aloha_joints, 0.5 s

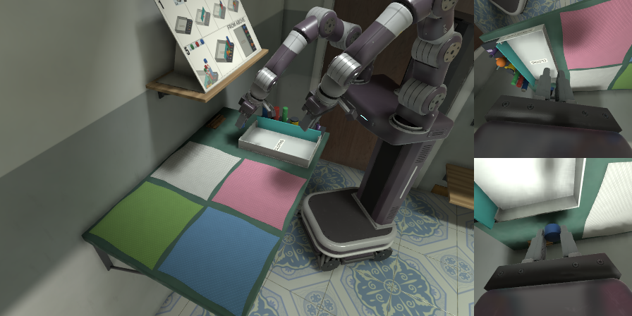R joints -21 53 0 79 -35 39 85, 606 -65 90, 35 -25 -90, 61 79 1, 31. L joints 12 11 10 109 29 48 -95, 441 188 216, 16 -34 -93, 90 44 -1, 15. Torso joints 658. Base. Camera 794 890 704, -13 -76 -64, -98 18 -1
[0.215, 0.199, 0.174, 1.900, 0.512, 0.844, -1.663, 0.16, -0.369, 0.920, 0.001, 1.374, -0.611, 0.686, 1.479, 0.33, 0.658, 0.000, 0.000, 0.000]

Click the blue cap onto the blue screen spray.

[0.214, 0.200, 0.174, 1.899, 0.512, 0.843, -1.662, 0.16, -0.354, 0.634, 0.089, 1.695, -0.724, 0.589, 1.598, 0.00, 0.658, 0.000, 0.000, 0.000]
